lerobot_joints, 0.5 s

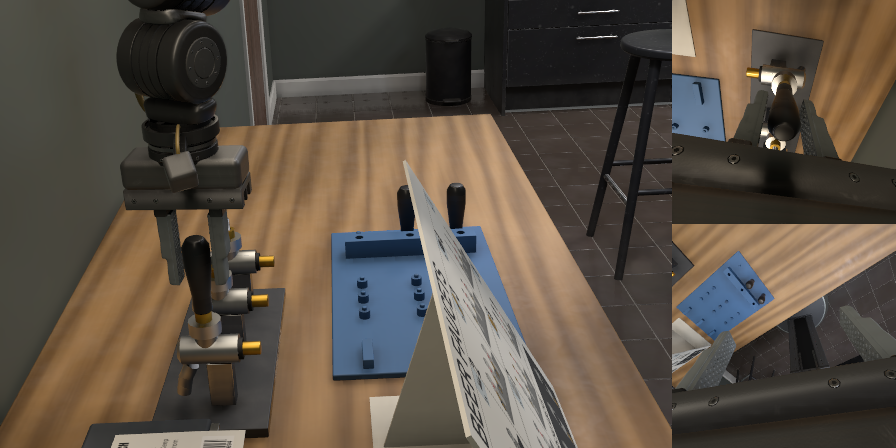R joints 150 -9 -132 96 -29 54 -157, 456 20 511, 0 0 -100, 0 -100 0, 110. L joints 97 59 -130 69 -59 15 -152, 496 609 164, 0 0 -100, 96 27 0, 34. Torso joints 903. Camera 67 1291 552, 35 -85 -40, -93 -36 -5
{"right_j1.pos": 150.0, "right_j2.pos": -8.9, "right_j3.pos": -131.6, "right_j4.pos": 95.5, "right_j5.pos": -29.1, "right_j6.pos": 54.1, "right_j7.pos": -157.5, "right_grip.pos": 100, "left_j1.pos": 97.0, "left_j2.pos": 59.2, "left_j3.pos": -129.9, "left_j4.pos": 68.8, "left_j5.pos": -59.2, "left_j6.pos": 15.1, "left_j7.pos": -151.7, "left_grip.pos": 31, "t1.pos": 903.2}

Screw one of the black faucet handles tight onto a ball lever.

{"right_j1.pos": 149.9, "right_j2.pos": -8.9, "right_j3.pos": -131.6, "right_j4.pos": 95.6, "right_j5.pos": -29.1, "right_j6.pos": 53.9, "right_j7.pos": -157.4, "right_grip.pos": 100, "left_j1.pos": 88.5, "left_j2.pos": 61.2, "left_j3.pos": -112.6, "left_j4.pos": 65.7, "left_j5.pos": -67.7, "left_j6.pos": 9.1, "left_j7.pos": -93.7, "left_grip.pos": 31, "t1.pos": 904.1}
